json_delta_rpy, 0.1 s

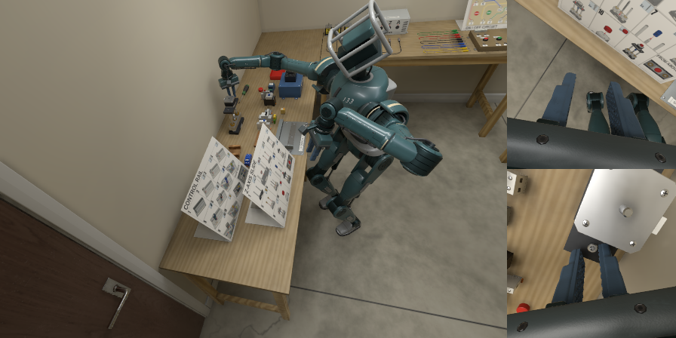R 503 -540 1022, 1 3 -100, 100 5 1, 17. L 381 217 1160, 30 -6 -95, -19 -98 0, 35. Base. Camera 717 807 1912, -11 -64 -76, -92 35 -16

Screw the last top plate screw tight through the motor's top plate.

{"right": {"position": {"x": 1.7, "y": 2.4, "z": -4.0}}}
